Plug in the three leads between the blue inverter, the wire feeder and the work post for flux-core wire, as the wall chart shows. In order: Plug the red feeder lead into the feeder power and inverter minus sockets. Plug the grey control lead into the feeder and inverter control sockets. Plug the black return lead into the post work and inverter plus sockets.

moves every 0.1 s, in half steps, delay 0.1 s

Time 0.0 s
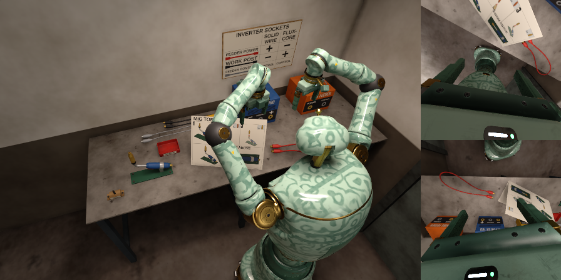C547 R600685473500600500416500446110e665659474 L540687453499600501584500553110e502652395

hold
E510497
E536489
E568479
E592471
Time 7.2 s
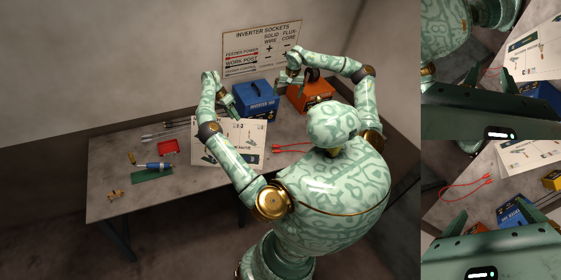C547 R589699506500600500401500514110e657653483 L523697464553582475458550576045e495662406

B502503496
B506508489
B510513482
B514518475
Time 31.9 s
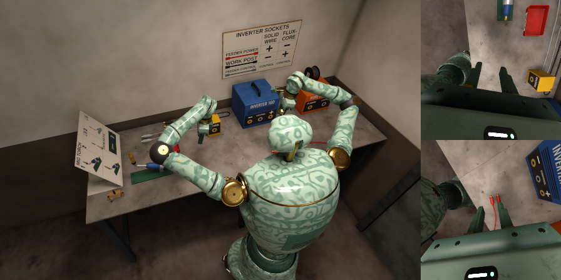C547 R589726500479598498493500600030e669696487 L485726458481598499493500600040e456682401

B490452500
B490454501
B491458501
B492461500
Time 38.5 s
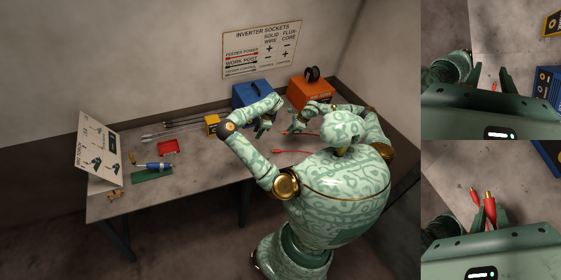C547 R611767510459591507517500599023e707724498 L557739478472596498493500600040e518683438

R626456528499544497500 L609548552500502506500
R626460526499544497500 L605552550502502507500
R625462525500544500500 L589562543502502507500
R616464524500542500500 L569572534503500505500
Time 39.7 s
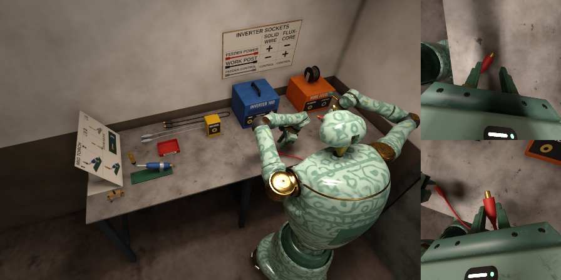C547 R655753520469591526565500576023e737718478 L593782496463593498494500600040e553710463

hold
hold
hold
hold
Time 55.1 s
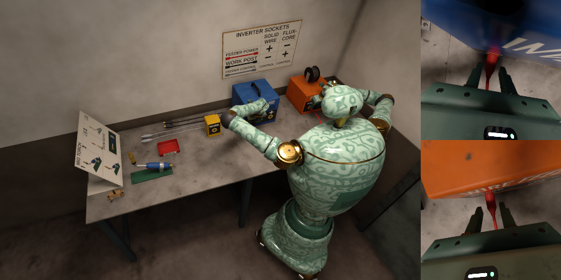C547 R663774574488594533594500535037e736727529 L556776541489593534595500532037e515705472

R472404465492458497491 L470432469496472499500
R460396463491444495500e478442516 L451434464494456498500
R452392461492434493500 L436436459492444497500
R448390459492430493500 L427434459493436496500
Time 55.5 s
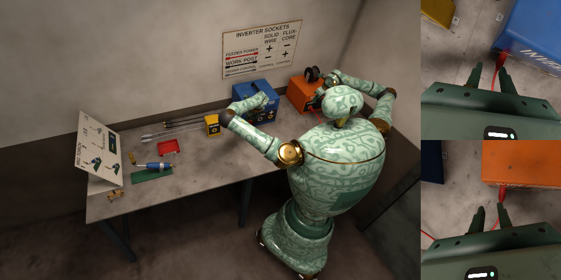C547 R656752567481596522574499568028e732715531 L547762534481595526581500559037e512698464

R450392460494432494500 L426434458493434496500
R454394461494434492500 L426434456493434496500
R462410468496444492500 L428436457495434496500
R472436476497460495500 L427434459496432494500
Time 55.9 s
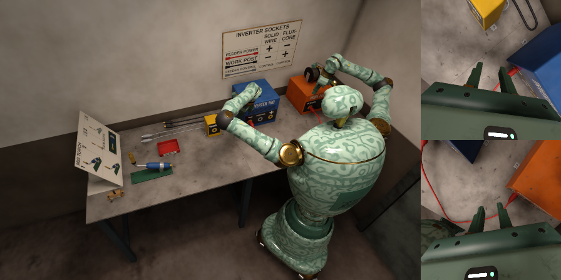C547 R646730560479598508534500594028e722701535 L531748525476596512544499590037e510692455

R484464486499476497500 L429434459496434494500
R493484496498490499500 L430434457497434495500
L434436459497436495500
L435440461497438495500
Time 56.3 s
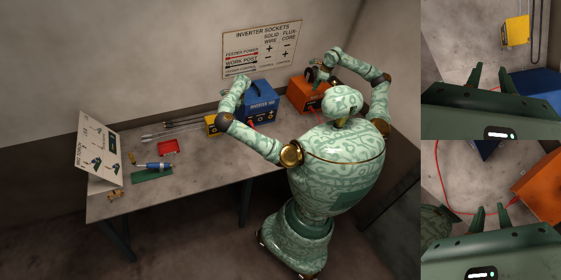C547 R644725558480598504524501597028e719697535 L516734516479598500497500600037e509687447

L447450469499448496500
L463464479501464498500
L479480487500480500500
L491492495500492500500
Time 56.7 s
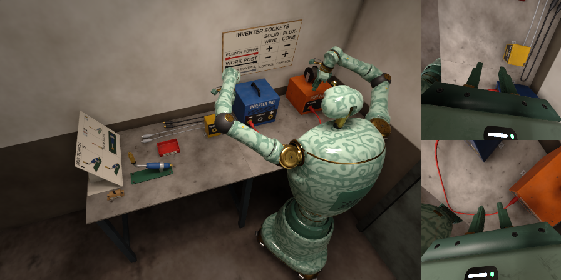C547 R644725558480598504524501597028e719698535 L508726511483598494470500595037e509685444

hold
hold
hold
L501498498 B500502501
B501509504
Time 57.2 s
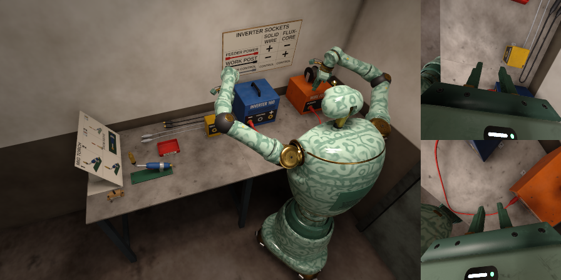C547 R644726558480598504524501597028e718698535 L507726511483598494469500595037e509685443

B502518508
B502528513
B502537517
B503544521
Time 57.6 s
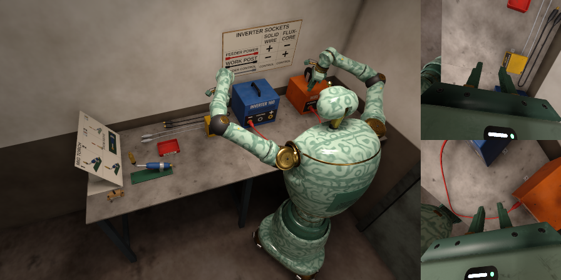C547 R631726556480598504521501598028e703698535 L496726505483598493466500594037e497685436

B503551524
B503556526
B503559527
B503560528
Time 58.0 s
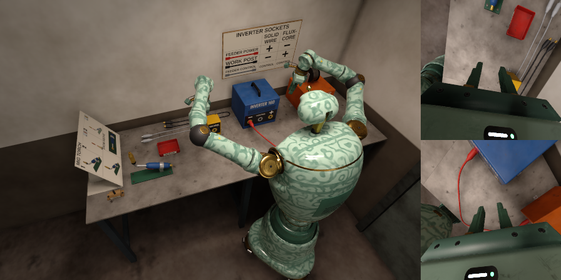C547 R599726548480598502514501599028e671698532 L468726487483598492459500591037e474685418

B503560528
B503559527
B503555525
B503548523
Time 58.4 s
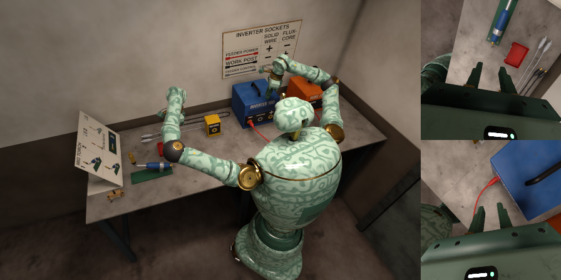C547 R564725537480598501506501600028e639698527 L439726465484598491452500588037e451685397

B503542520
B502535516
B502526511
B501516507
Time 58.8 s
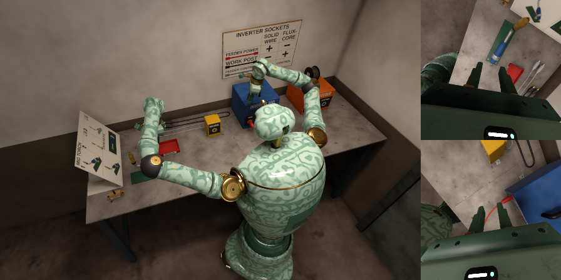C547 R541725528480598500500500600028e619698523 L420726449485598490447500585037e438685384

R506500502 B501507504
B503506503
B507514507
B511524512
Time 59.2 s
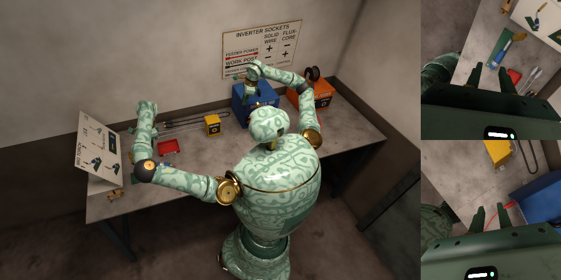C547 R537725526479598499499501600028e612698522 L417725446484598490446500584037e433685380

B515532516
B518537519
B520541520
B520543521
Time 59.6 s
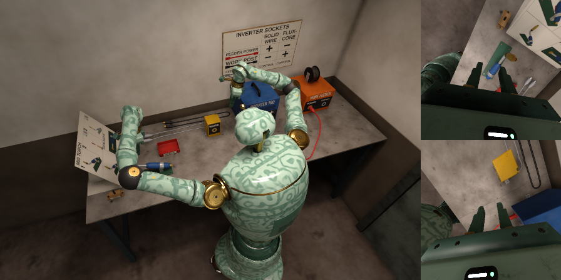C547 R513726522479598498494501600028e588698522 L398726435485598489441500581037e417685370

B520542520
B518538519
B515532516
B512524512
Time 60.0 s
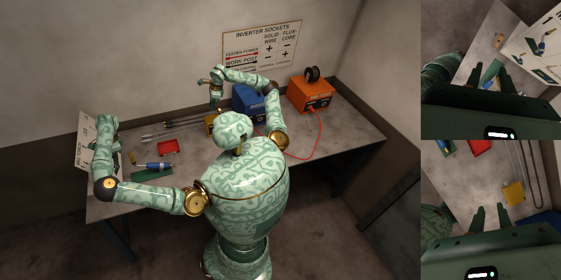C547 R487726515480598497488501599028e563698520 L376726422486598488437500577037e401685359

B507515507
B503507504
B504506503
B507510505
